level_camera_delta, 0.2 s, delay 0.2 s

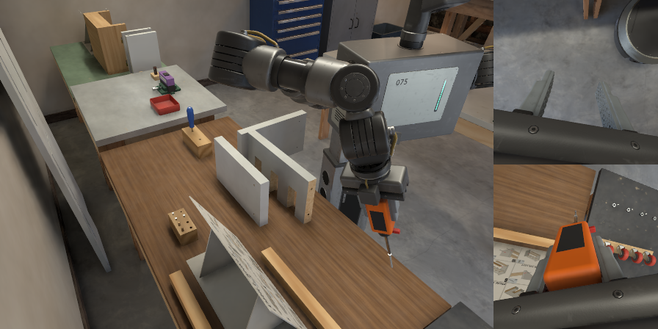R 268 502 523, 36 93 9, 82 -27 -51, 42. L 995 607 708, -31 92 -23, -25 16 96, 54. Base. Camera 937, -1 59 81, 100 1 0

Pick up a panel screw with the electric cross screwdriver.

R499499500500500500490 L499500499 B501500437
